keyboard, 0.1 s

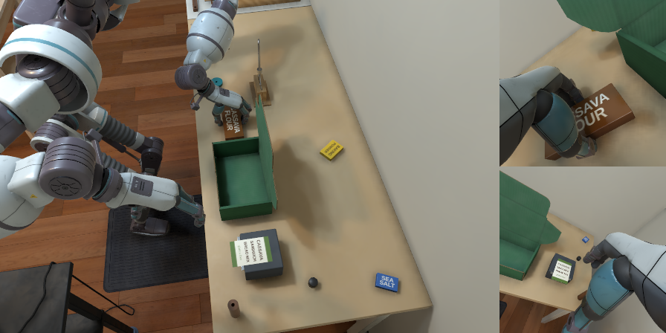R -207 732 356, 0 100 1, 100 0 -3, 119, tips 21 -13 152, 30 129 154, 6 130 154. L -98 1057 903, 2 100 0, -99 2 -15, 69, tips 21 -14 153, 30 -103 154, 6 -102 155. Base. Camera 1079, -2 84 55, 100 3 0

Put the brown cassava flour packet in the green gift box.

R> d16 f8 s2 i1 x14 thumb 0 4 0 index 0 -3 0 middle 0 -4 0 L> a1 r12 s1 x18 thumb 0 -3 -1 index 0 2 -1 middle 0 1 -1
